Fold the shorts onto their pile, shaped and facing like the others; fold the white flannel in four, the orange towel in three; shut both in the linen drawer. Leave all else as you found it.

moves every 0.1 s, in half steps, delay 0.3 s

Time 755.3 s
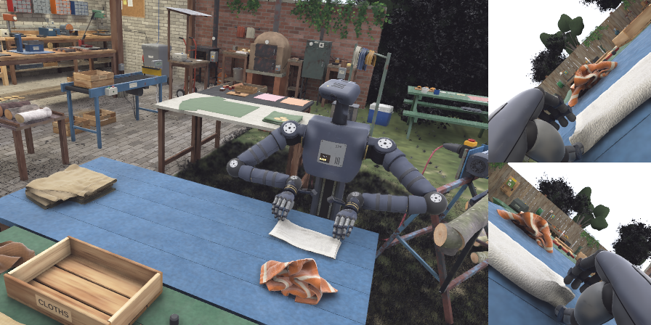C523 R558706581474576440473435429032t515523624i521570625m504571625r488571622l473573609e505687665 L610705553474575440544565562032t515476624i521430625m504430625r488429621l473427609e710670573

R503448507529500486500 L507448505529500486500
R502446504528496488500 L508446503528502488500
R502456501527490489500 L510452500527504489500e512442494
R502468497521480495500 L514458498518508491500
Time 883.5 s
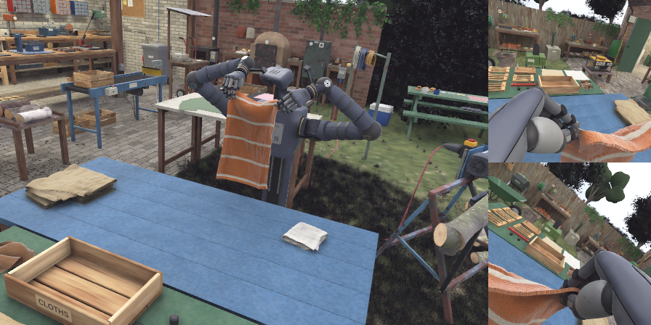C523 R494595659483591461464458417000t515541624i522551626m504547626r487547622l472549609e443592729 L546596636425563520539517591000t514455624i522444627m504458623r488453622l473451609e657618645

hold
R502498501 L502500501
R503498500 L502498501
hold
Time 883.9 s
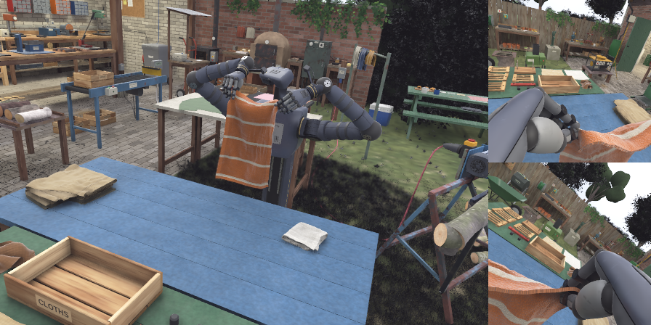C523 R494596659483591461464458417000t515541624i522551626m504547626r487547622l472549609e443592729 L545596636425563521539517590000t514455624i522444627m504458623r488453622l473451609e657618645

R502500501
hold
hold
hold
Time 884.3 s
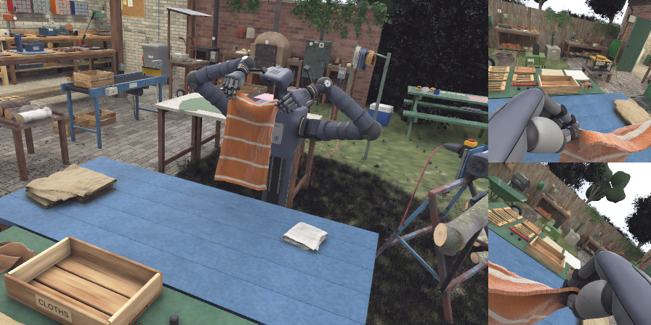C523 R494595658483591461464458417000t515541624i522551626m504547626r487547622l472549609e443592729 L546595636425563521539517590000t514455624i522444627m504458623r488453622l473451609e657618645

hold
hold
hold
hold
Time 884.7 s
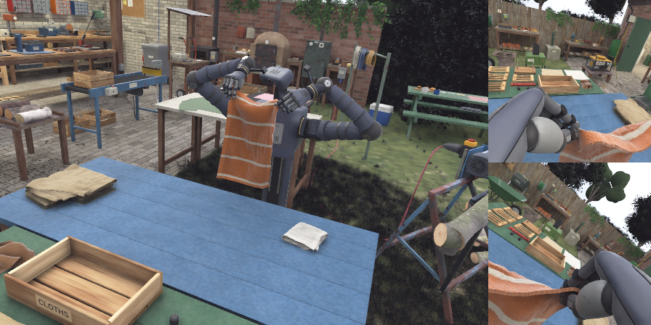C523 R495595659483591461464458417000t515541624i522551626m504547626r487547622l472549609e443592729 L546595636425563521539517590000t514455624i522444627m504458623r488453622l473451609e657618645

hold
hold
hold
hold
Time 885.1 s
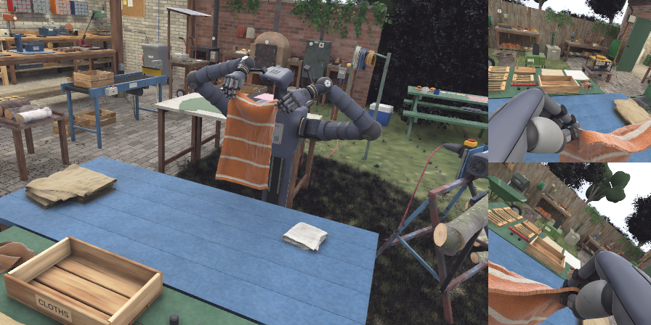C523 R495595659483591461464458417000t515541624i522551626m504547626r487547622l472549609e443592729 L546595636425563521539517590000t514455624i522444627m504458623r488454622l473451609e657618645

hold
hold
hold
hold
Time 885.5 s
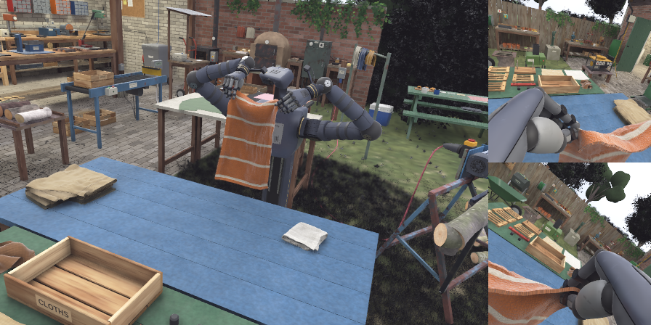C523 R494595659483591461464458417000t515541624i522551626m504547626r487547622l472549609e443592729 L546595636425563521539517590000t514455624i522444627m504458623r488453622l473451609e657618645

hold
hold
hold
hold
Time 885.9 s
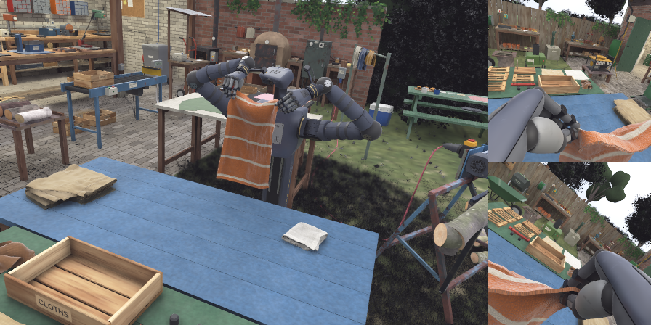C523 R494595659483591461464458417000t515541624i522551626m504547626r487547622l472549609e443592729 L546595636425563521539517590000t514455624i522444627m504458623r488453622l473451609e657618645

hold
hold
hold
hold
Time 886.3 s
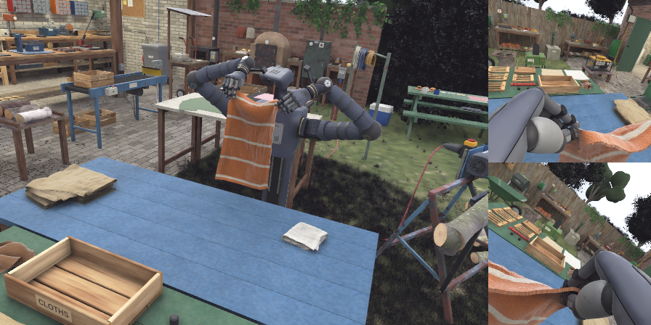C523 R494595659483591461464458417000t515541624i522551626m504547626r487547622l472549609e443592729 L546595636425563521539517590000t514455624i522444627m504458623r488453622l473451609e657618645

hold
hold
hold
hold
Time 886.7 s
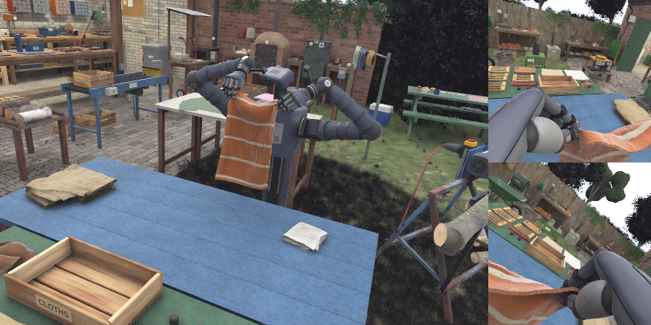C523 R494595659483591461464458417000t515541624i522551626m504547626r487547622l472549609e443592729 L546595636425563521539517590000t514455624i522444627m504458623r488453622l473451609e657618645

hold
R501494508 L504494508
R505488518 L509488516
R509482526e507482522 L512484525
